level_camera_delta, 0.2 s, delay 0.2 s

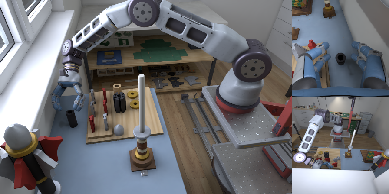R -316 573 637, -1 61 -79, -100 1 2, 56, tips 18 -36 147, 18 36 147, -18 37 147, -18 -37 147. Base. Camera 686, 0 63 78, 100 -1 0

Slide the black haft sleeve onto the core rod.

R500526500500500500478t500511499i500487499m500487499r500514499 B500500500
